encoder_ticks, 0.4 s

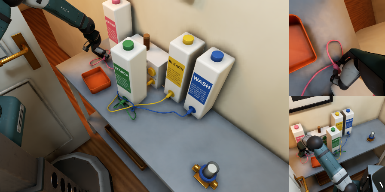R joints 45 52 90 21 -87, 457 -437 32, -28 -57 -77, 71 42 -56, 3, tips 18 34 106, 18 59 108, 7 45 63. Torso joints 705. Base. Camera -374 -441 760, 58 -14 -80, -25 -97 -1
2555,2639,3074,2286,1060,3,18,34,106,18,59,108,7,45,63,705,0,0,2048

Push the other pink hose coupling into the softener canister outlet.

2561,2649,3052,2298,1054,0,18,41,103,20,49,102,7,45,63,705,0,0,2048
